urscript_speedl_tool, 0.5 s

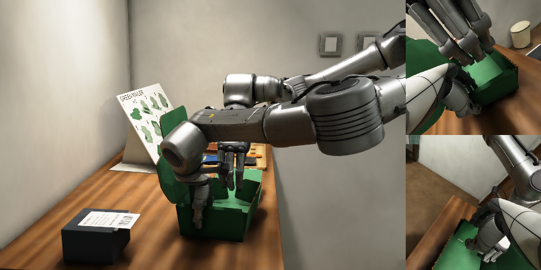R 80 335 993, 0 100 -1, -26 -1 -97, 38, tips 14 24 134, 25 78 135, 6 78 135, -11 79 131. L -5 425 979, -1 100 1, -20 0 -98, 38, tips 14 -24 134, 25 -77 135, 7 -80 136, -12 -77 131. Base. Camera 463, 0 22 98, 100 1 0

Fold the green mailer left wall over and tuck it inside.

speedl(in_tool([0.005, 0.031, 0.035, 0.01, -0.01, 0.00]), a=5) # right
rq_move(162) # right
set_thumb([0.000, 0.000, 0.000]) # right
set_index([0.000, 0.000, 0.000]) # right
set_middle([0.000, 0.000, 0.000]) # right
set_ring([0.000, 0.000, 0.000]) # right
speedl(in_tool([0.000, 0.000, 0.000, 0.00, 0.00, 0.00]), a=5) # left
rq_move(197) # left
set_thumb([0.000, -0.004, -0.001]) # left
set_index([0.000, 0.001, 0.000]) # left
set_middle([0.000, 0.001, -0.001]) # left
set_ring([0.000, -0.002, 0.001]) # left
set_base([0.000, 0.000, 0.000])
